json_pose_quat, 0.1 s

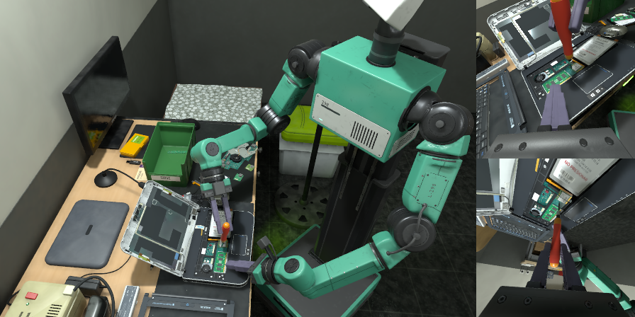R 452 -111 137, 28 66 -69, -94 33 -7, 19. L 478 -53 44, 29 -79 -54, -96 -23 -17, 0. Camera 821 357 963, -49 -55 -68, -75 66 1
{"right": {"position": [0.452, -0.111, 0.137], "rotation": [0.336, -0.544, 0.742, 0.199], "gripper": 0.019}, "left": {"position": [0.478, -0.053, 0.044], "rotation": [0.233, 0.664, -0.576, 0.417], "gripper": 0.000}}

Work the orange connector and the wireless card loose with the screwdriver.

{"right": {"position": [0.452, -0.112, 0.137], "rotation": [0.340, -0.544, 0.741, 0.201], "gripper": 0.000}, "left": {"position": [0.476, -0.051, 0.037], "rotation": [0.224, 0.670, -0.582, 0.403]}}
